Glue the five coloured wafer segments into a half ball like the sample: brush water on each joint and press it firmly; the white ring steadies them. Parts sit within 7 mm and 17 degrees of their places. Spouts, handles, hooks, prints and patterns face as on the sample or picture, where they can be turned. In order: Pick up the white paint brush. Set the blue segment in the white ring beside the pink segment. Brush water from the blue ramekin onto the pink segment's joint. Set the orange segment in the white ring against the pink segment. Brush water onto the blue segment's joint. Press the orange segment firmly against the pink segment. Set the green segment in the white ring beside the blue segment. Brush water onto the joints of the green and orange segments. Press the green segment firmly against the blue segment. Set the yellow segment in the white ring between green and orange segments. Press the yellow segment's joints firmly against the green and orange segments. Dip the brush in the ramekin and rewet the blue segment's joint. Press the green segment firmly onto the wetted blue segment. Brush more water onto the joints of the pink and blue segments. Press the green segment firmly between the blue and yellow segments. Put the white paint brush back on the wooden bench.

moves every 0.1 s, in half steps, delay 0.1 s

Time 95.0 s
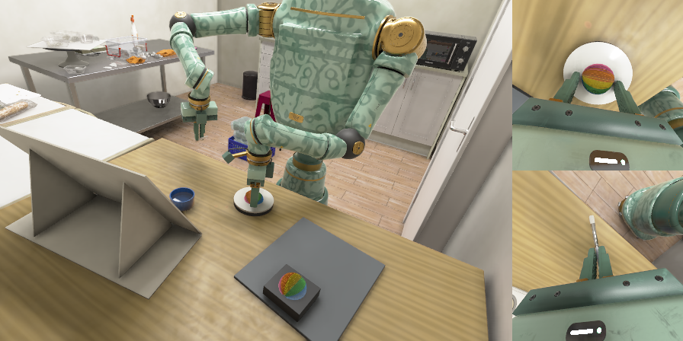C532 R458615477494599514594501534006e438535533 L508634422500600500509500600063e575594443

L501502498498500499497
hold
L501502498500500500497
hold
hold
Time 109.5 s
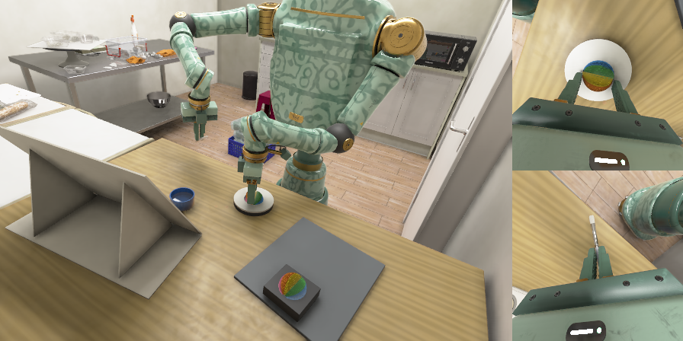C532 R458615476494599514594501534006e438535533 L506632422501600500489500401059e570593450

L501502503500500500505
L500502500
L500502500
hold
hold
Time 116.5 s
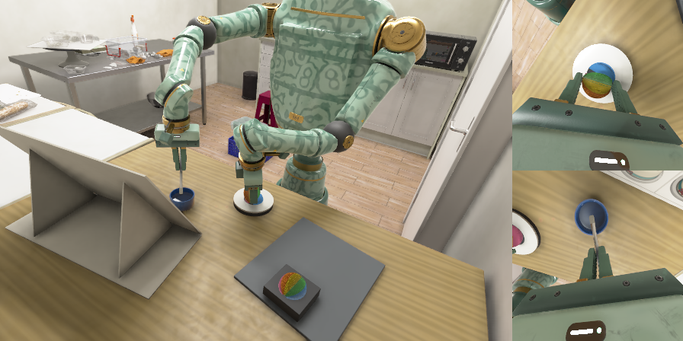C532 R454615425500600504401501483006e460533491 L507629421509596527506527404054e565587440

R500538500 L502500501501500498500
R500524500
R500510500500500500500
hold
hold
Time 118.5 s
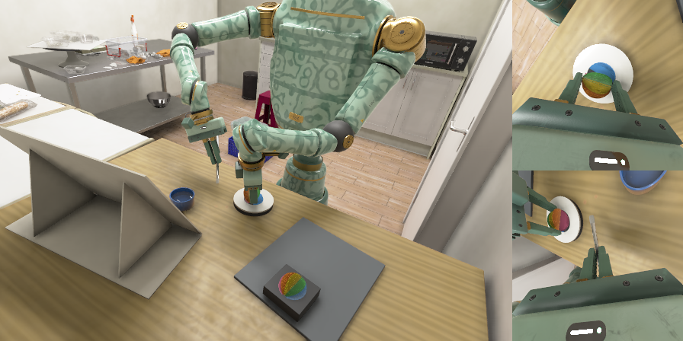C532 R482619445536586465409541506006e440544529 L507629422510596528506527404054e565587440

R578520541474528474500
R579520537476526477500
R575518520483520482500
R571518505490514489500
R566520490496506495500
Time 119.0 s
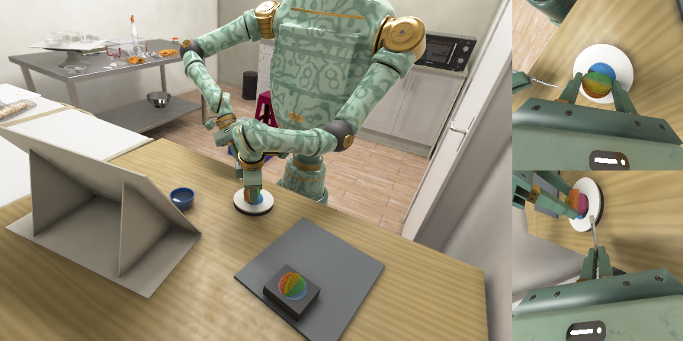C532 R500624452542571444420558514006e443557542 L507629422510596528506527404054e565587440

R560520484498502499500
R548516486
R531510489e514520483
R515504495e505506489
hold
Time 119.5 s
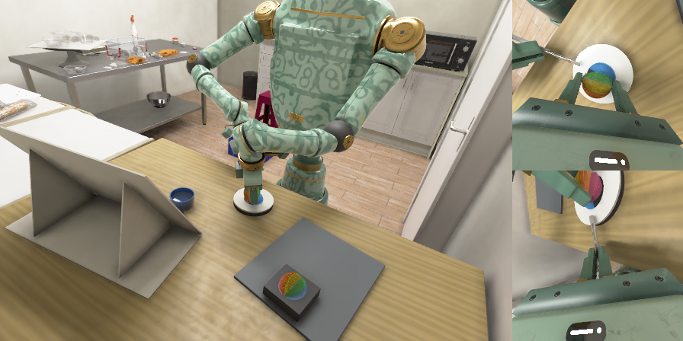C532 R512628449541570442421559515006e449568539 L507630422510596528506527404054e565587440

R502500501
hold
hold
hold
R500500493
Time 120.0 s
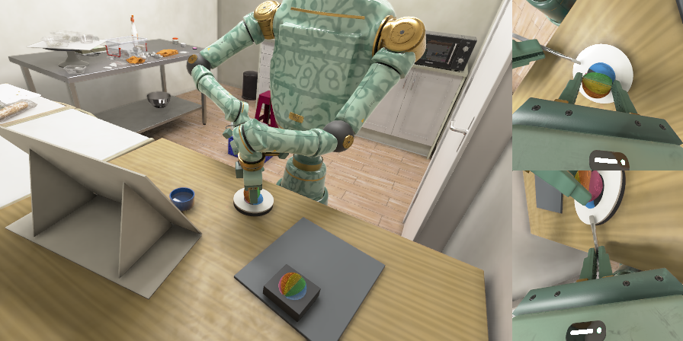C532 R512628449541570442421559515006e449569538 L507629422510596528506527404054e565587440

R498500484
R498500475
R495498468
R494498465
R496500466
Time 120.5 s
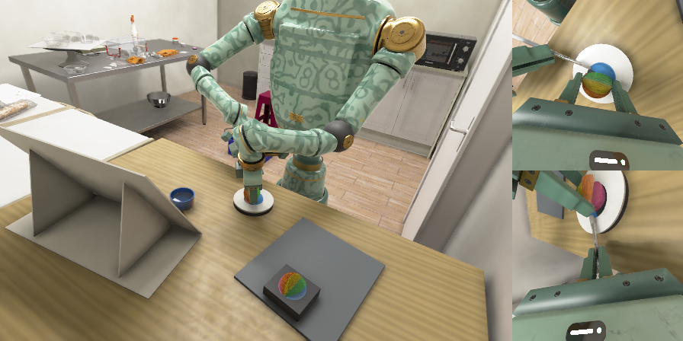C532 R511628442541570442420559515006e450568532 L507629422510596528506527404054e565587440

R497500472
R497500479
R502502489
R505506496
R506506499
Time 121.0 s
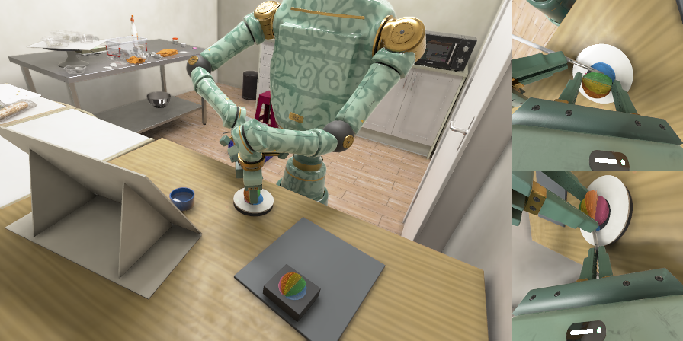C532 R511629437541570442420559515006e451568528 L507630422510596528506527404054e565587440

R503502499
R498498499
R494496494
R495498490
R499504490e500494488
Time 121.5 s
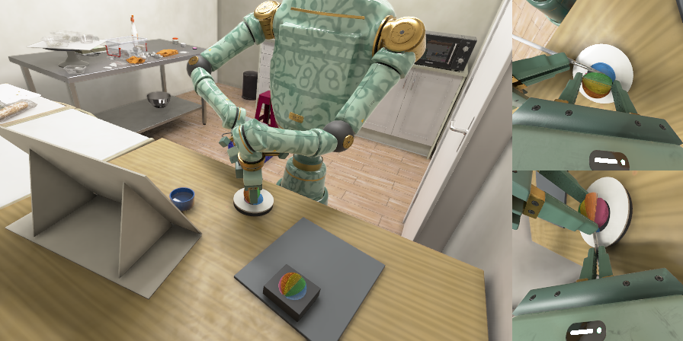C532 R511629436541570442421559515006e452568527 L507630422510596528506527404054e565587440

R499506494
R500502500
R500496507
R500492514
R501492520
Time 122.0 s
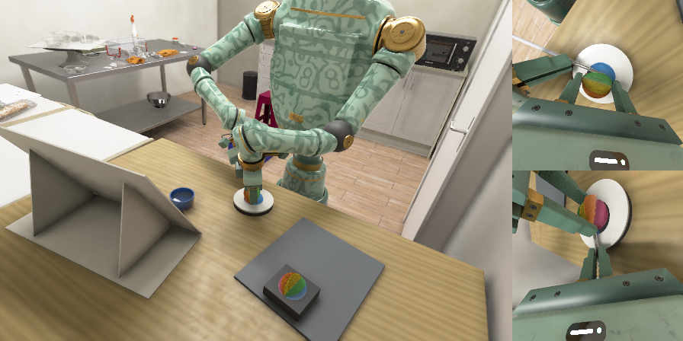C532 R511629436541570442421559515006e452568527 L507630422510596528506527404054e565587440

R505498525
R507504519
R508506510
R506504502
R503502502
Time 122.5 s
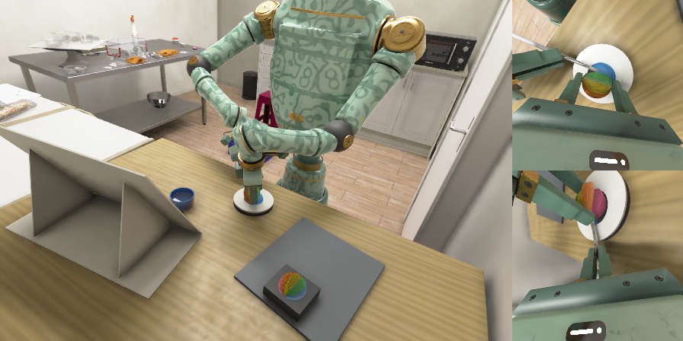C532 R512629440541570442420559515006e451568530 L507629422510596528506527404054e565587440

R501498506
R498492513
R500490526
R502490537
R505494539
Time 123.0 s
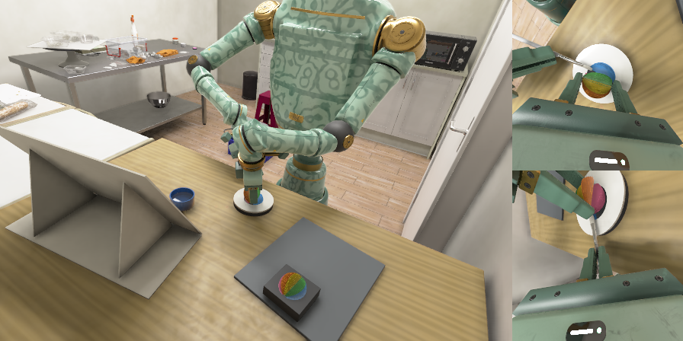C532 R512628445541570442420559515006e450568535 L507630421510596528506527404054e565587440

R504496534
R504498519
hold
hold
hold
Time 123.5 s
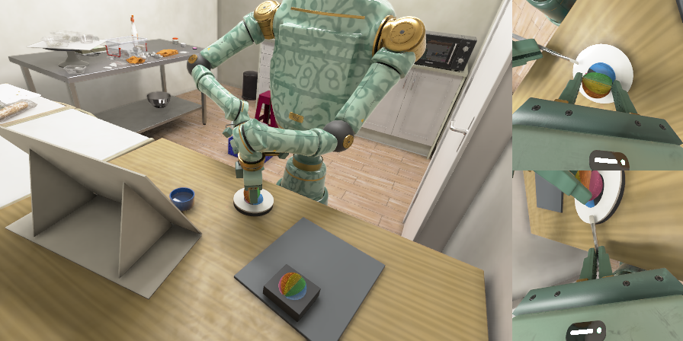C532 R512627450541570442420559515006e450569539 L507629422510596528506527404054e565587440

R495494508502502504500 L502500501496500502500
R485488516506504509500e489484502 L502500501492502502500
R474480526513506516500 L502500501487502501500
R462474533519510522500 L502500501484502502500
R449474534525518524500 L502502501482502505500
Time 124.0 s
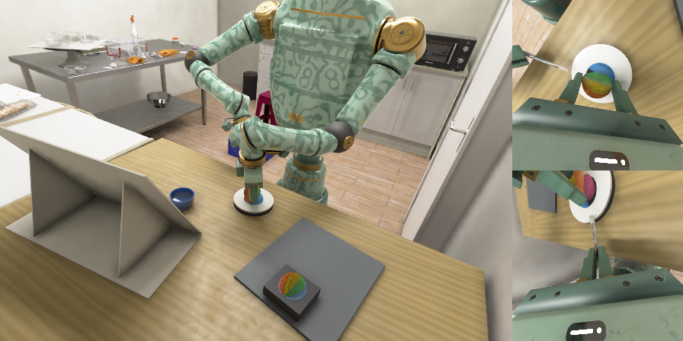C532 R508624454533577446417551521006e447566540 L507630422509597521505521402054e566588441

R440480530528526523500 L503502499481502504500
R431484525530532520500 L502500501481502504500e515514514
R426486521531536518500 L502502501481504504500
R426486521533538515500e485456471 L503502499481504504500
R430486523536538511500 L502502501481502504500
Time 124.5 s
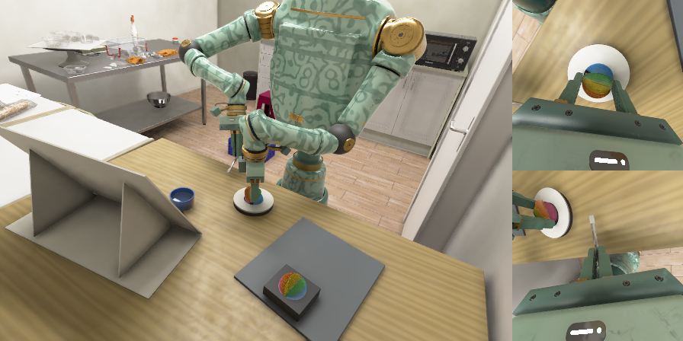C532 R491620461506593463419526553006e443557537 L508630422505600503502503400054e569592446

R431486525537540510500 L503502502482502502500
R434486524534538506500 L502502501482502502500
R450488518528532504500 L503504499486502503500
R468490513518522502500 L503504499492502502500
R486494507509510501500 L503506499494500501500
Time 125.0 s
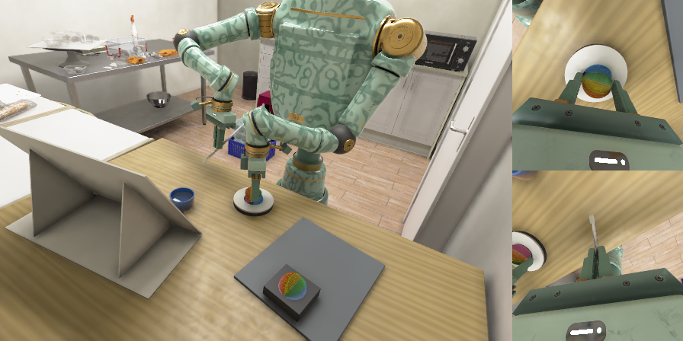C532 R475617466492599491440502580006e441548532 L508631422502599488500488401054e572595452

R494498501 L502506501
L501506503500500500500
hold
hold
hold
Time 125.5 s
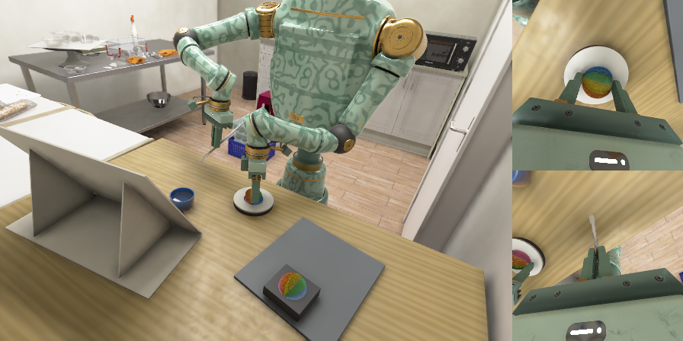C532 R474616467492599494442500582006e441547531 L508633422502599487500487401054e572596454

hold
hold
hold
L500502500
L500504500
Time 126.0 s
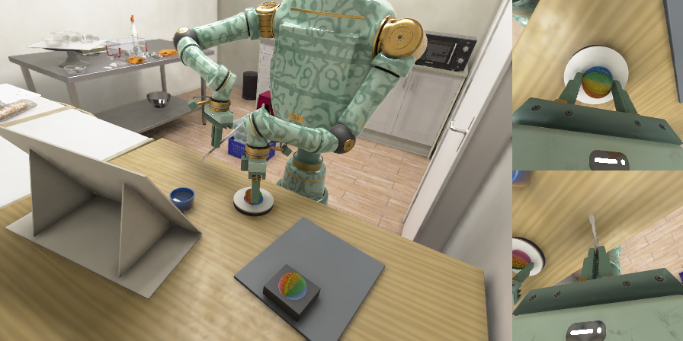C532 R474616467492599494442501582006e441547531 L508633422502599487500487401054e572596454

hold
L500500500500500500514
hold
hold
hold
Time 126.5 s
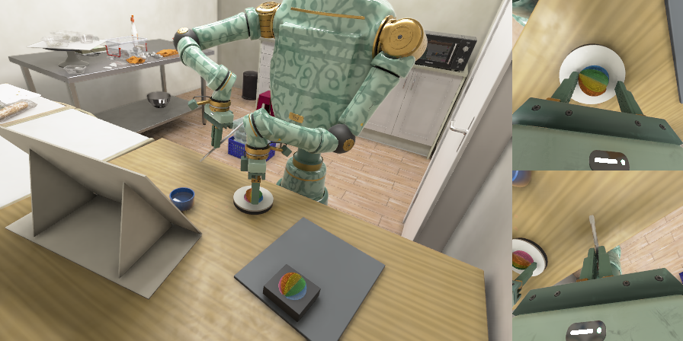C532 R474616467492599494442501582006e441547531 L508633422502599487500487401068e572595454

hold
hold
hold
hold
L503498499
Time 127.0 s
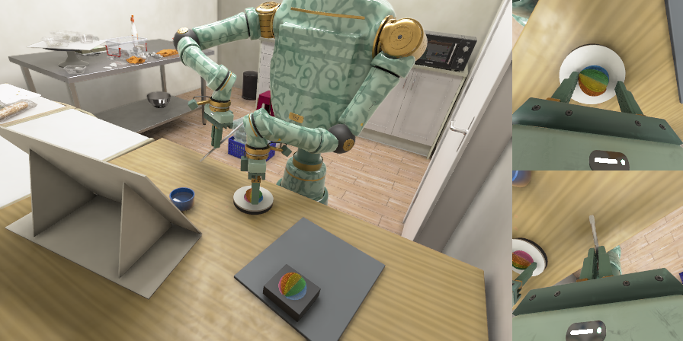C532 R474616467492599494442501582006e441547531 L508633422502599487500487401068e572595454

L503496502500502500500
L501494506503512499500
L497496505507524500500
L494500506510532499500
L495504504510532499500e501496479
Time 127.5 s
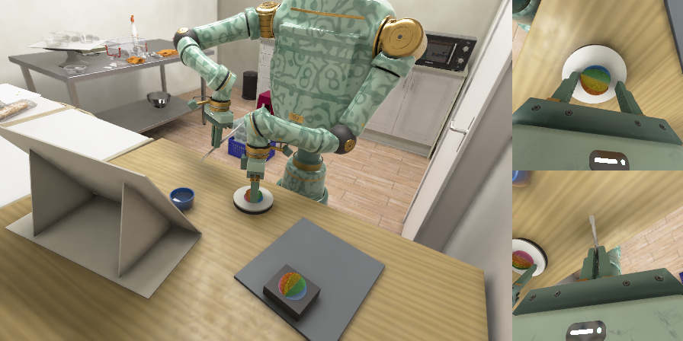C532 R474616467492599494442501582006e441547531 L508632423501600492485492401068e572595452

L498504503508532498500
L500504500508530498500
L499504497507526500500
L498504496507522500500
L498502496
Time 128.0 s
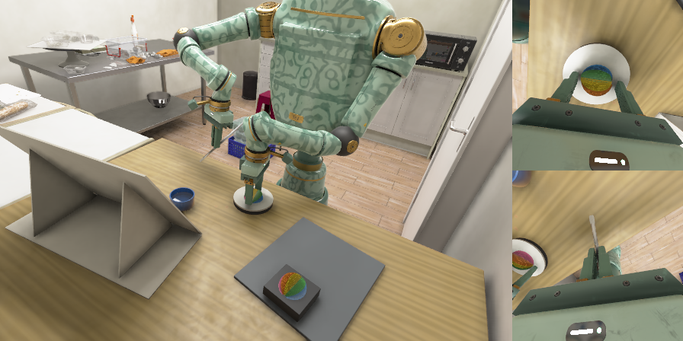C532 R474616467492599494442501582006e441547531 L507634423500600499460499408068e573594448

L497500493502504501500
hold
L500498500
L503498507
L505500510
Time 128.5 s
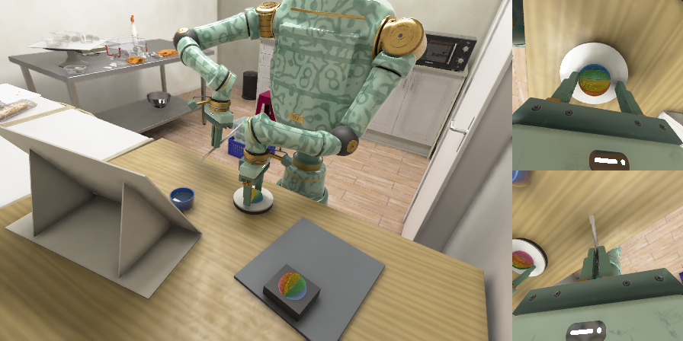C532 R474616467492599494442501582006e441547531 L507634422500600500459500409068e572594447

L507500512
L505500510
L505500508
hold
hold
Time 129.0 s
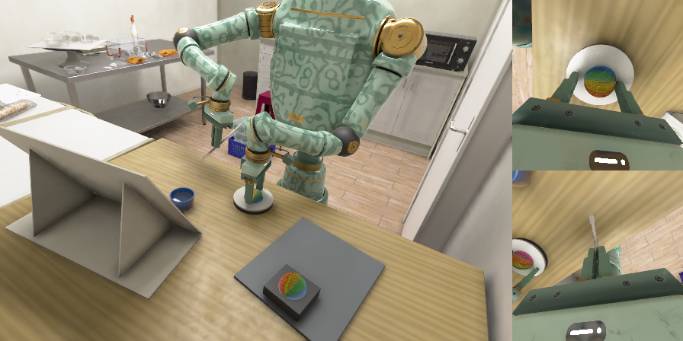C532 R474616467492599494442501582006e441547531 L508634424500600500459500409068e574595449

hold
L499498497
L497498493
L497498493
L498500496
